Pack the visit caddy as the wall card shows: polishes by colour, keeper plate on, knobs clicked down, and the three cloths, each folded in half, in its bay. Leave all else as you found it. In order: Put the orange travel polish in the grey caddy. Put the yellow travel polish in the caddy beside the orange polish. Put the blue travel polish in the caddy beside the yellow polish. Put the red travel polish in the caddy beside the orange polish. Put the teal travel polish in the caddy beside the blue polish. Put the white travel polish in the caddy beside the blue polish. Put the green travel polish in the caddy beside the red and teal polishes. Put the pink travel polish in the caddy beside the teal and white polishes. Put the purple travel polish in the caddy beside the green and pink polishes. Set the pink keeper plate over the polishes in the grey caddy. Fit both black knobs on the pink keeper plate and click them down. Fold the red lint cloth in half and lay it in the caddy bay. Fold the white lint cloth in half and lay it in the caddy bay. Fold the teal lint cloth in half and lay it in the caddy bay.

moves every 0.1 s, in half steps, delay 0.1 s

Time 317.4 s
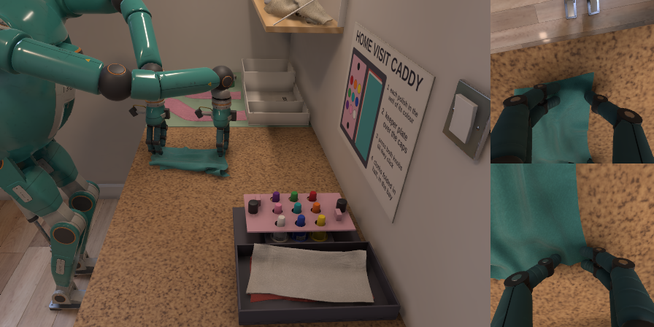C531 R486655525500600500507500600028t500474646i512519646m488520646e421589490 L436654524500600500516500599036t500527645i512474646m488474647e409552579

L500504500
L500506500
L500506500
L500504500
L500504500
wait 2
R501506504 L503504503
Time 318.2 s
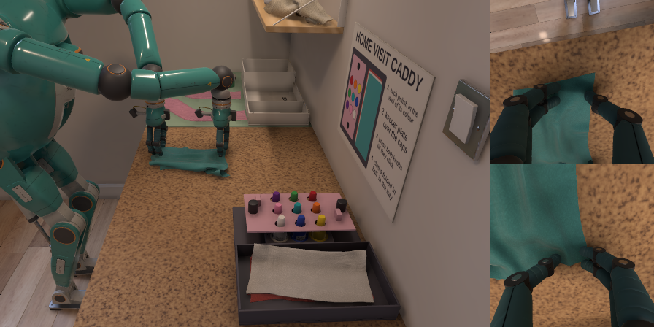C531 R486655525500600500507500600028t500474646i512519646m488520646e421589490 L436655524500600500516500599036t500527645i512474646m488474646e409553579

R502506506502502499500 L505504507500502500500i500499501
R505504509503502497500 L509504512t500501500
R511504511503502497500 L512504515500504500500t500501500
R512504510503504497500 L516504520i500502500
R513504512503504497500 L517504521502504499500
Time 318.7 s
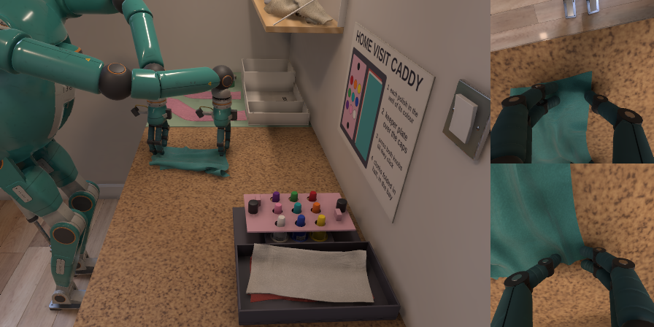C531 R488655527502600502510498599027t500475646i512519646m488520646e421589492 L438655527500600499518501598038t500527645i512470647m488474647e410553581

R514504509502504495500t500498499i500507500m500506500 L518504523502504499500i500505499
R515504511504504494500 L518504523502504499500
R517504511504504494500 L518504525500506500500i500506499
R518502513504504494500t500499500 L518504525500506500500
R518502514504506494500 L518504525502506499500i500505500
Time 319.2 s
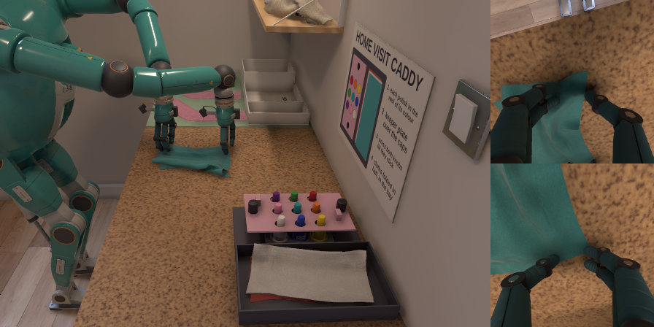C531 R492655530507600504514495599037t500471645i512526646m488526646e421588495 L443655532500600499523501597037t500527645i512473647m488474647e412553586

R518502513504506494500 L519504527502506499500i500505500
R518502514503506492500 L522504528502506499500
R518502514503506492500t500502500 L521506526502506499500
R518502514504504494500 L522506528502506499500i500506499
R518504513502504495500t500503500 L522506528502506499500
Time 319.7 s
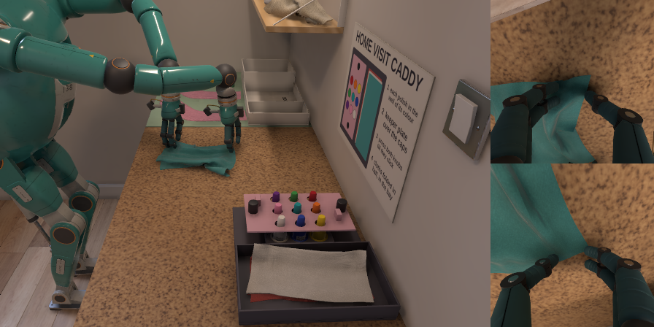C531 R497654533512599506519492598037t500471645i512526646m488526646e422587500 L448655539500600499529501596037t500527645i512472647m488474647e414553590

R518502514502506495500 L520504529i500507499
R520502514504506494500t500503500 L520504529502504499500
R518502513504504494500t500503500 L521504526500506500500i500506499
R515502511503504492500 L519504523500506500500
R515502511502504493500 L518504523502506499500
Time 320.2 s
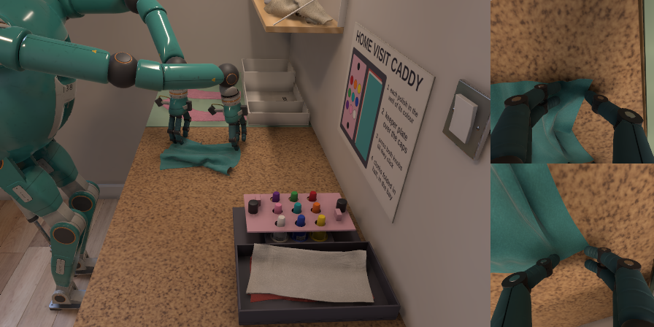C531 R501654536518598508523488597036t500473646i512526646m488526646e422586505 L452655544500600498533502595036t500527645i512476646m488474647e415554595

R514500509502504495500 L517504521
R514500509503504497500 L514504520503504501500i500503499
R512502508503504497500 L514504520502504499500
R510502509502504495500 L513504517500504500500i500502500
R509502507 L510504515
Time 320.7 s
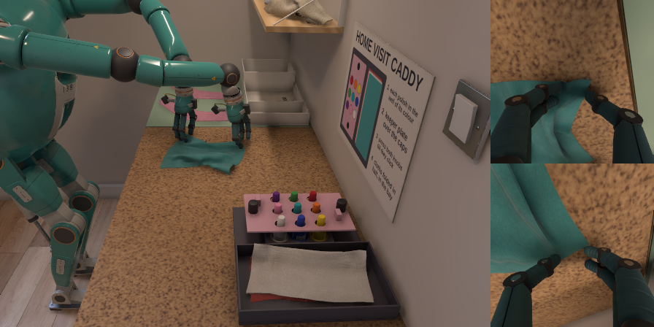C531 R504654539522597509526486595035t500474646i512526646m488526646e421584511 L455655549500600499536501593036t500527645i512477646m488472647e416555598

R508502503501502497500 L508504510502502499500i500498501m500503500
Rt500499500
Li500498500m500504500
hold
hold
R502492499t500495500i500504500m500503500e503502486 L501496502t500503500i500494500m500500499
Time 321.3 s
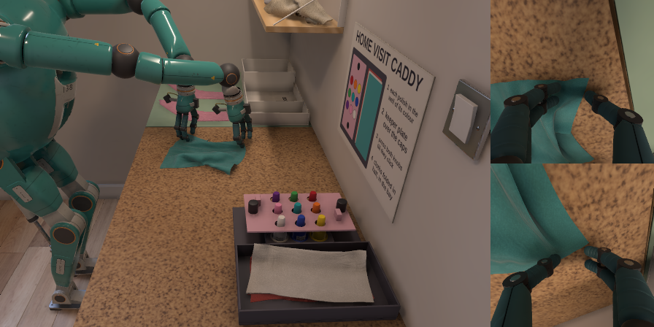C531 R505654539523597509527485595035t500474645i512526646m488526646e421582515 L456655550500600499538501593037t500527645i512475646m488472647e416555599

R499484498t500494500e506506461 L501488502i500493500
R497476497t500496500e508506448 L501476497t500503500i500495500
R493474494e507504452 L498472494i500499500m500498500
R493470492e508500459 L497470493
R493468492501500502500e506494466 L497468493
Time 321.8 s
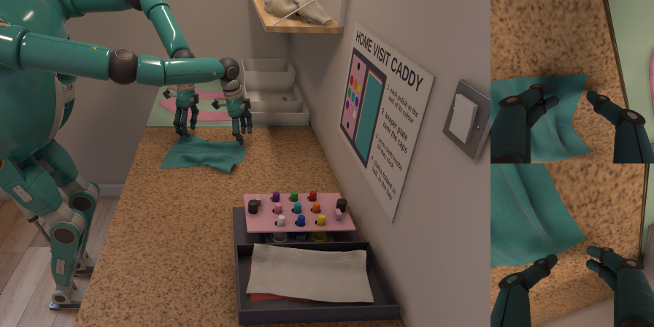C531 R504646538523597509527485595043t500469645i512530647m488529646e422583504 L456648549500600500537500593043t500531645i512470646m488472646e416551599

R492470490498498505500e504488483 L498468488500496500500
R491470486497496508500 L496468484498494501500
R491468482495496510500 L495468481501494502500
R490468478496496512500 L494468479501494502500
R486472475496496512500 L493470475500494500500
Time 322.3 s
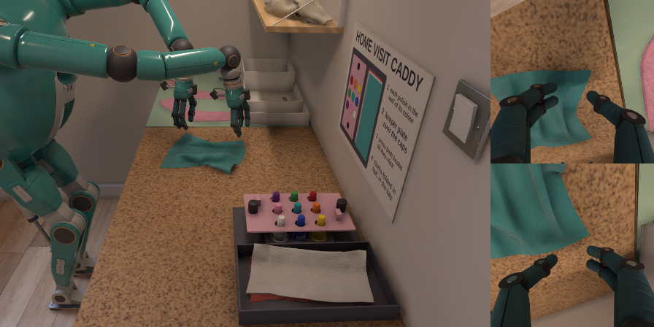C531 R501638533514599506525490596043t500469645i512530647m488529646e423578502 L455639544500600500532501595043t500531645i512470646m488471646e414546597

R485474472495496510500 L494472472500494500500
R486474469495496510500 L492474469500494500500
R485476465495496510500 L491476465500494500500
R485480465497498510500 L491478465500494500500
R484484463497498508500 L491482465500494500500
